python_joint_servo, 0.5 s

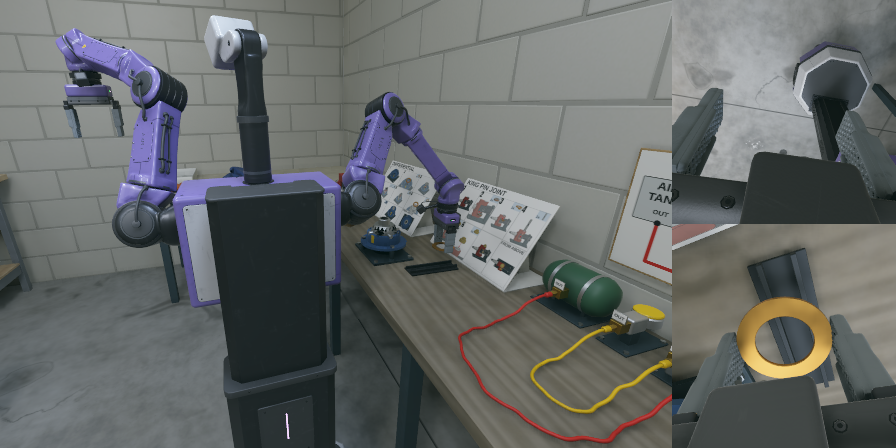R joints 149 22 -68 112 46 -48 17, 213 -623 88, 0 -1 -100, -99 15 0, 72. L joints 162 -16 -53 75 74 -133 6, 416 395 484, 0 0 -100, 0 -100 0, 94. Torso joints 700. Base. Camera -703 54 556, 90 -28 -34, -30 -95 -1
right.servo_j([2.592, 0.382, -1.186, 1.948, 0.803, -0.837, 0.291])
right.gripper.move(0.072)
left.servo_j([2.821, -0.283, -0.917, 1.302, 1.293, -2.318, 0.099])
left.gripper.move(0.094)
torso.move(0.700)
base.move(0.000, 0.000, 0.000)

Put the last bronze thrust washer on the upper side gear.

right.servo_j([2.729, 0.105, -1.207, 1.951, 0.735, -1.154, 0.252])
right.gripper.move(0.062)
left.servo_j([2.820, -0.283, -0.918, 1.304, 1.292, -2.315, 0.096])
